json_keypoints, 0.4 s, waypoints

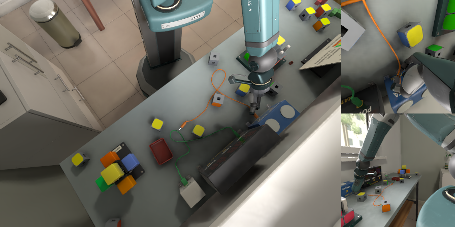R 649 157 35, 81 -28 -52, -23 66 -72, 2, tips 17 34 106, 19 58 108, 6 43 74. Camera 686 -197 639, -25 7 -97, 34 94 -2
{"arm": {"points": [551.9, 191.1, 97.4, 651.2, 149.8, 43.2, 646.2, 164.2, 27.4], "thumb": [17.4, 33.6, 106.4], "index": [18.7, 57.9, 108.2], "middle": [5.8, 43.1, 74.1]}}

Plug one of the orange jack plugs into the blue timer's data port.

{"arm": {"points": [553.0, 190.5, 97.0, 652.2, 149.0, 42.6, 647.4, 162.7, 27.6], "thumb": [17.9, 36.2, 104.7], "index": [19.1, 53.1, 105.8], "middle": [6.2, 43.3, 73.7]}}
